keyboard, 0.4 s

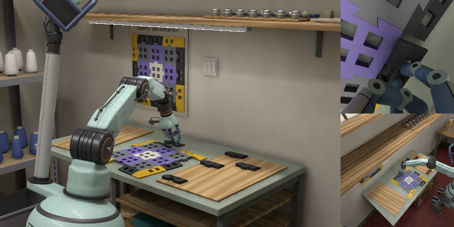R 14 699 2365, 22 96 19, 73 -29 62, 22, tips 0 29 103, 13 6 147, -14 7 147. Base. Camera 749, 0 23 97, 100 0 0

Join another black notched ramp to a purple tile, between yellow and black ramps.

> d3 f13 w8 i2 e3 l1 x15
